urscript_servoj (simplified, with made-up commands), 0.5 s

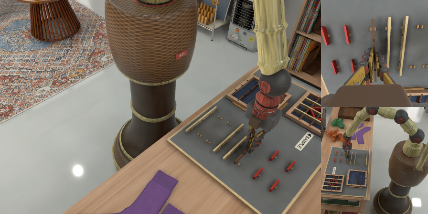R joints 6 50 24 81 -1 25 80, 644 -72 55, 0 -1 -100, -100 -8 0, 5. Torso joints 394. Base. Camera 917 -680 843, -55 44 -71, 63 78 0
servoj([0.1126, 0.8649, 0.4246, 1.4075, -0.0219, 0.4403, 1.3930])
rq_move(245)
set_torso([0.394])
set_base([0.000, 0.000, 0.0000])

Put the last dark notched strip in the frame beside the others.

servoj([-0.0518, 0.7434, 0.4799, 1.5409, -0.0186, 0.3768, 1.5541])
rq_move(255)
set_base([0.000, 0.000, 0.0001])
